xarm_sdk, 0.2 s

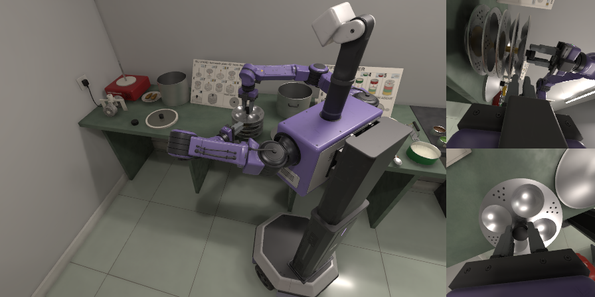R 537 -28 169, 0 0 -100, -90 -44 0, 30. L 469 75 141, 26 -96 -1, 0 -1 100, 13. Base. Camera -289 617 871, 63 -36 -69, -54 -84 -6
right.set_servo_cartesian([537.2, -27.6, 168.5, -179.9, -0.2, -64.1])
right.set_gripper_position(274)
left.set_servo_cartesian([469.3, 74.6, 140.6, 90.4, 0.0, 15.3])
left.set_gripper_position(115)
base.move(0.0, 0.0, 0.0)

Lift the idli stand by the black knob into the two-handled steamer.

right.set_servo_cartesian([537.4, -29.7, 181.3, -179.9, -0.2, -64.1])
right.set_gripper_position(0)
left.set_servo_cartesian([469.6, 74.4, 140.3, 90.4, 0.0, 15.3])
